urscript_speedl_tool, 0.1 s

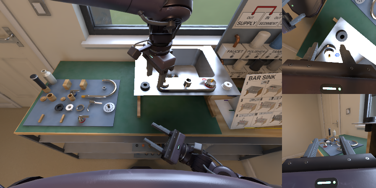R 38 463 160, -86 -19 47, 47 0 88, 57. L 52 329 319, -1 100 0, -50 0 86, 59. Base. Head 0 53. Camera 646, 0 80 60, 100 0 0

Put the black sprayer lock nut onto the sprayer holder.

speedl(in_tool([0.000, 0.000, 0.000, 0.00, 0.00, 0.00]), a=5) # right
rq_move(122) # right
speedl(in_tool([0.000, 0.000, 0.000, 0.00, 0.00, 0.00]), a=5) # left
rq_move(117) # left
set_base([-0.021, 0.200, 0.01])
set_head([0.00, 0.00])
